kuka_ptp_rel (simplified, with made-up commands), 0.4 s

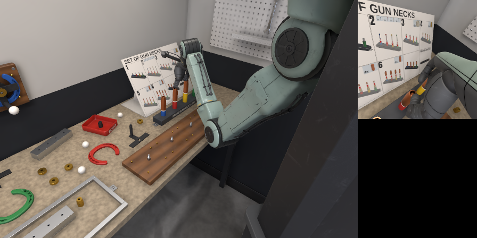R joints -17 25 107 -11 -95 31, 682 170 163, 6 19 -98, 97 -26 0, 18, tips 22 30 128, 23 83 130, 8 52 89, -14 48 80. Torso joints 680. Base. Camera -289 299 644, 81 -13 -57, -12 -99 5

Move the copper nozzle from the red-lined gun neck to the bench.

PTP_REL {A1 0.56, A2 -4.14, A3 -2.70, A4 1.59, A5 7.45, A6 2.76}
GRIP(18.5)
